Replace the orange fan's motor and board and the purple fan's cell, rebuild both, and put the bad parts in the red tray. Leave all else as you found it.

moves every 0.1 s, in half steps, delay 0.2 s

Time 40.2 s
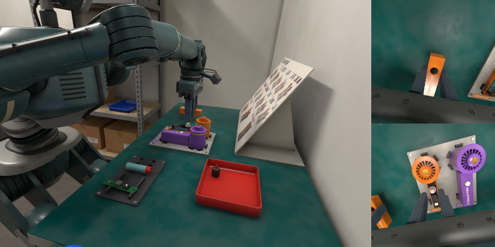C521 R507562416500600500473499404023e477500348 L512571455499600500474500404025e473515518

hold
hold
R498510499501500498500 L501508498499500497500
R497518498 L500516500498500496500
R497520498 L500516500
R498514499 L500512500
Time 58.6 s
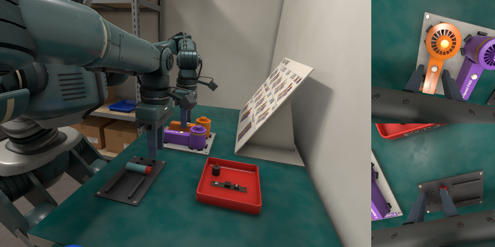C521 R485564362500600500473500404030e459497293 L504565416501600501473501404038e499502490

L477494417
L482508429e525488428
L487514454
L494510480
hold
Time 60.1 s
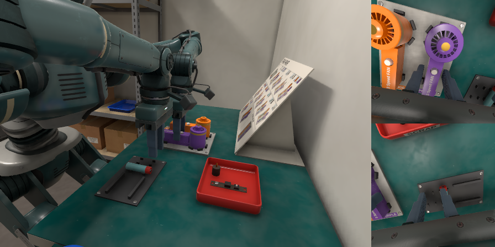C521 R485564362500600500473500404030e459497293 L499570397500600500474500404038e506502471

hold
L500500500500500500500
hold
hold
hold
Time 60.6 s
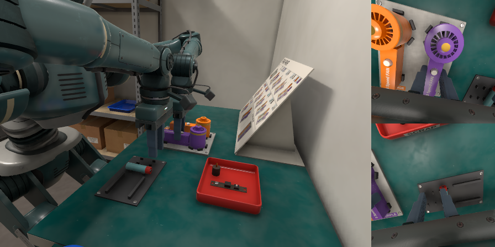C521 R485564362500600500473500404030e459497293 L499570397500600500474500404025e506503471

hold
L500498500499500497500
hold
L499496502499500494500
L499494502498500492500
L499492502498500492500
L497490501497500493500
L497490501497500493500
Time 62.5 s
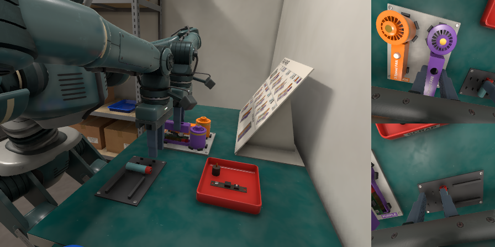C521 R485564362500600500473500404030e459497293 L499562398500600500474500404025e505499472

R511490543 L516462549
R516494560 L525468580
R522496573 L532480599
R523498579 L533494604
R524500582e537496579 L531514603e448528588
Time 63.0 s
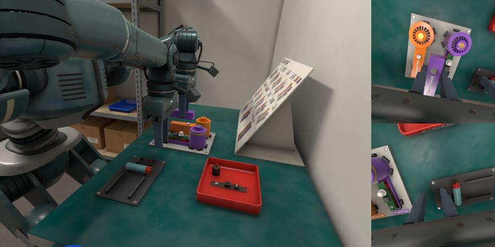C521 R489562374500600500473500404030e466496304 L504554413500600499474499404025e498499488

R522502581 L528534597
R520504572 L522556576
R518506561500502500500 L516574553
R512508544 L508566529
R507508526 L502546511
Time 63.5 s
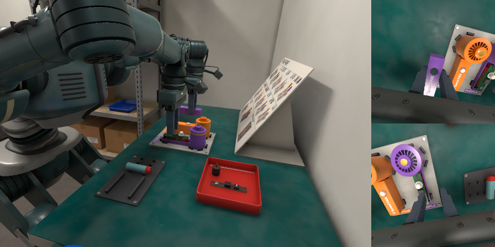C521 R495563395499600500473499404030e474496324 L511565435499600499473499404025e487509507

R503506509 L501522503
R501502503
R500500500
hold
R500502500 L499502497
R500512500501498498500 L499508497499500497500
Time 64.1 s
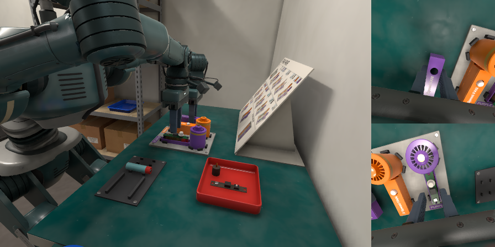C521 R496564398500600500472500404030e475497327 L511571437499600500474499404025e486511508

R500524500 L501514498499500494500
R501526498 L500516500
R500522500 L500514500
R500516500 L500508500
R500510500 L500504500
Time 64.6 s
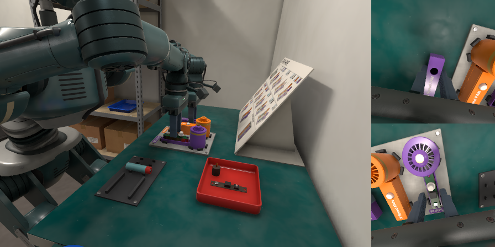C521 R496569398500600500473500404030e476500327 L511575437502600499474499404025e486512508

R500504500 L500502500
hold
R500500500500500500483 L500500500500500500513
hold
hold
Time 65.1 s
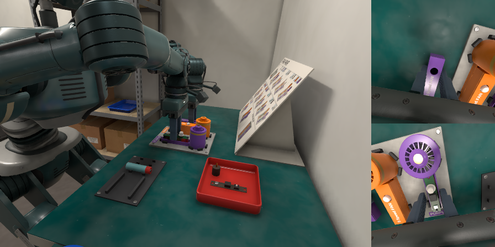C521 R496571398500600500473500404026e476501327 L511575437502600499474499404031e486513508

hold
R498498499 L500498500
R498484496 L500488500
R496470488 L501474498
R490468460 L498458492e503478492
R482474432 L492452478500500500486
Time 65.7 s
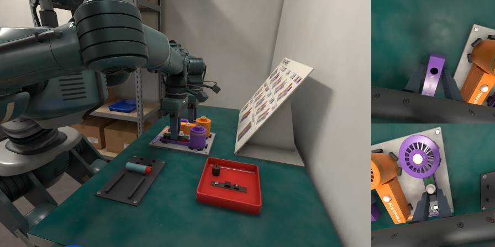C521 R496568398500600500473500404017e475499326 L511573437502600499474499404038e486512508

R475480413e466482416 L484460454
R473488404e457484411 L476472430
R473496402 L472484418502500501500
R472498399 L470492414
R472500399 L470498414499500502500
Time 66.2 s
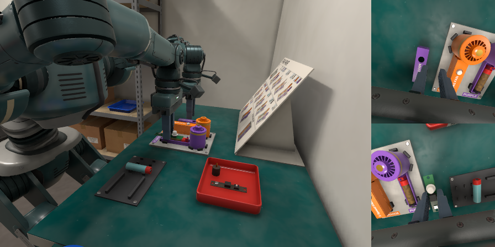C521 R490563377501600501473501404017e466495304 L507564425502600499474500404024e494505497

R471500401 L469502416498500503500e540482416
R471500401 L470508421
R473500402e421510428 L475510432
R473502402e415514433 L483512453
R473504402e412520441 L490514472499500502500
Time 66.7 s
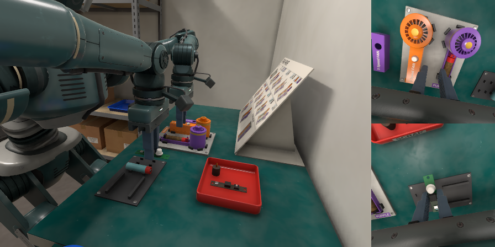C521 R482563350501600501473501404017e446498281 L499564403501600500474500404024e504501476

R472508406 L496510488
R476512416499500502500 L499504497500500500500
R482518439
R490520463
R496512483
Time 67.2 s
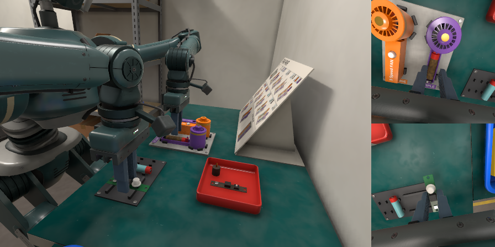C521 R475565326501600501473501404017e425505269 L497566398500600500474500403024e506501472

R499504494
hold
hold
L500510500
L499522502502500501500
L499524502
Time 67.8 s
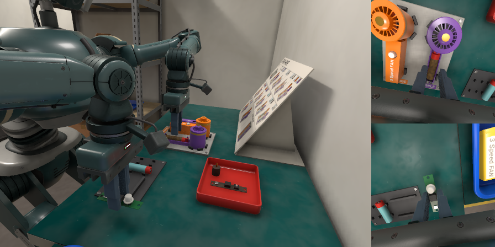C521 R474567322500600500473500404017e423506268 L497566398500600500474500403024e506502472

L500520500
L500516500
L500510500
L500504500
L500502500
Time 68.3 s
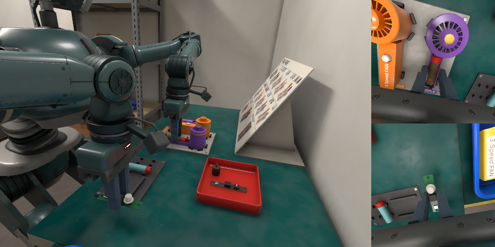C521 R474567322500600500473500404017e423506268 L497572398500600500474500403024e507504471

L500502500500500500485
hold
hold
hold
L500498500
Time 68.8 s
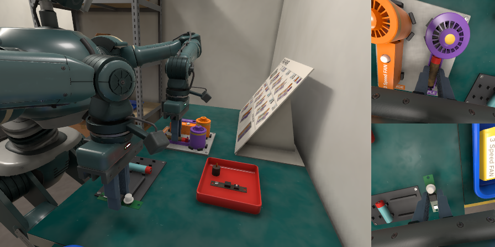C521 R474567322500600500473500404017e423506268 L497572398500600500474500403017e507504471

L500484500
L500460500
L505426496
L512406489e488452497
L527416472
L542454453
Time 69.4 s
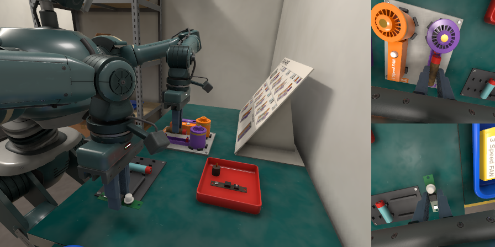C521 R474567322501600500473500404017e423506268 L498559397500600500474500403016e505498472

R500502500 L557484437
L566498426501500498500
L571502422
L572504421e505508415
L572504421498498499500e500510412
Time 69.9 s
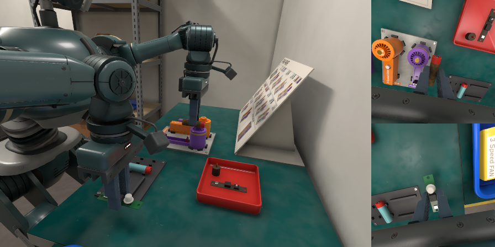C521 R474567322500600500473500404017e423506268 L513552380500600501474501404016e507497454

L572504421e495514409
L570506424
L563514431
L547540449
L531564467
